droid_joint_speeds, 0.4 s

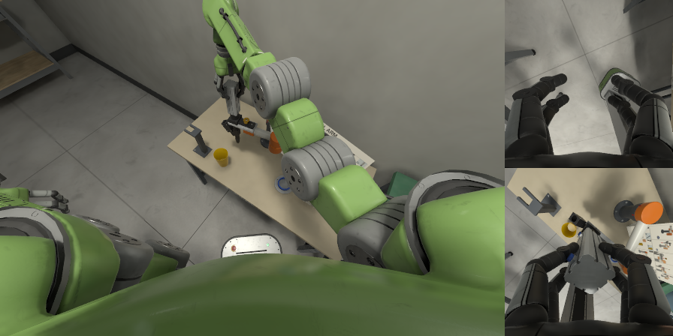R joints -21 73 26 2 44 -125 145, 672 28 1190, 0 0 -100, 18 -98 0, 28, tips 19 -21 146, 18 22 146, -18 22 146, -18 -20 146. L joints 67 -1 85 34 106 164 156, 267 616 1119, 0 0 -100, 44 -90 0, 65, tips 18 40 146, 18 -40 146, -18 -40 146, -18 40 146. Torso joints 823. Base. Camera 100 -3 1649, 45 -4 -89, -9 -100 0

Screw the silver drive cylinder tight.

[0.00, 0.03, -0.05, 0.02, 0.00, 0.01, -0.01, 0.72, -0.001, -0.018, 0.001, 0.000, 0.020, 0.002, 0.000, 0.018, 0.002, 0.000, -0.023, 0.002, -0.01, 0.01, -0.01, 0.00, 0.00, 0.00, 0.01, 0.48, 0.000, 0.000, 0.000, 0.000, 0.000, 0.000, 0.000, 0.000, 0.000, 0.000, 0.000, 0.000, 0.000, 0.000, 0.000, 0.000]
